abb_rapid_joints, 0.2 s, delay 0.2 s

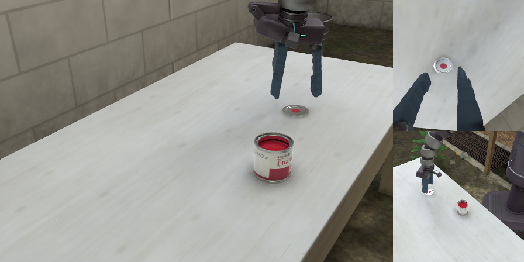R joints -24 31 5 10 3 13 19, 692 199 53, 15 6 -99, 14 99 8, 82. Torso joints 42. Camera -270 554 480, 87 -13 -47, -17 -99 -3
MoveAbsJ [-23.7,31.3,5.2,9.7,3.3,12.7,19.3], vmax, fine, tool0;
g_MoveTo 82.0;
Set_torso [41.8];

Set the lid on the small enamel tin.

MoveAbsJ [-23.5,31.5,5.2,9.6,3.3,12.4,19.3], vmax, fine, tool0;
